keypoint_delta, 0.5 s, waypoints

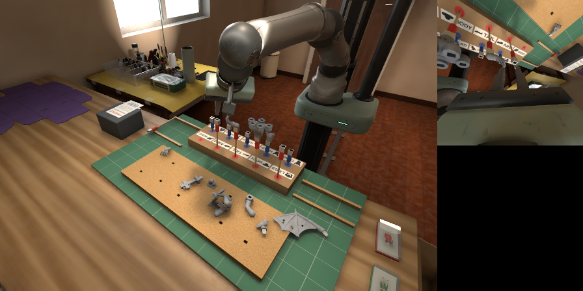R 14 305 552, -11 87 48, -99 -11 -3, 23. Base. Camera 491, 0 61 79, 100 0 0

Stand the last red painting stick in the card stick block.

R368530631483530386489523417 B500500500
